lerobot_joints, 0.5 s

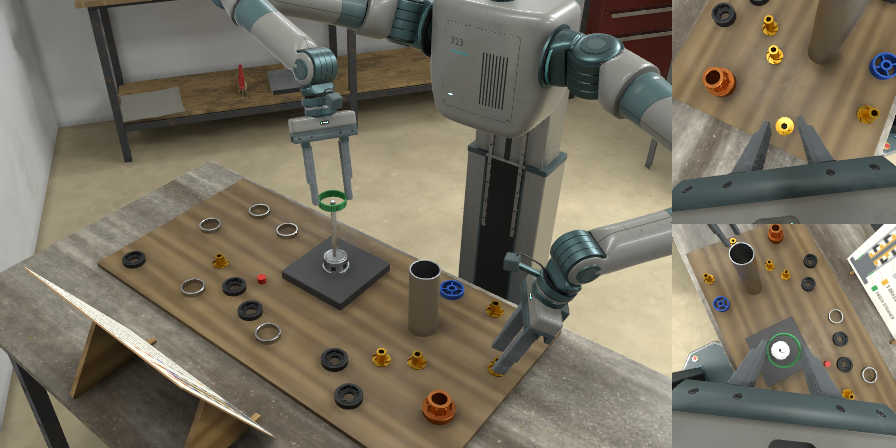R joints 114 35 -111 120 -88 54 30, 566 -64 1117, 23 32 -92, 82 -57 0, 58. L joints 73 67 -85 106 -91 60 -23, 591 357 950, 20 -33 -92, -85 -52 0, 47. Torso joints 787. Base. Camera 1461 748 1913, -60 -54 -58, -65 76 -4
{"right_j1.pos": 113.6, "right_j2.pos": 35.3, "right_j3.pos": -111.2, "right_j4.pos": 120.1, "right_j5.pos": -88.4, "right_j6.pos": 54.3, "right_j7.pos": 29.6, "right_grip.pos": 45, "left_j1.pos": 73.1, "left_j2.pos": 67.4, "left_j3.pos": -85.5, "left_j4.pos": 105.6, "left_j5.pos": -90.6, "left_j6.pos": 59.9, "left_j7.pos": -22.7, "left_grip.pos": 37, "t1.pos": 787.3, "forward.pos": 0.0, "left.pos": 0.0, "turn_left.pos": 0.0}

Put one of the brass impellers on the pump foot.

{"right_j1.pos": 103.0, "right_j2.pos": 33.9, "right_j3.pos": -116.4, "right_j4.pos": 120.2, "right_j5.pos": -104.9, "right_j6.pos": 48.8, "right_j7.pos": 36.7, "right_grip.pos": 38, "left_j1.pos": 71.9, "left_j2.pos": 67.3, "left_j3.pos": -85.9, "left_j4.pos": 105.2, "left_j5.pos": -91.2, "left_j6.pos": 58.4, "left_j7.pos": -23.1, "left_grip.pos": 9, "t1.pos": 787.1, "forward.pos": 0.2, "left.pos": -0.2, "turn_left.pos": 0.0}
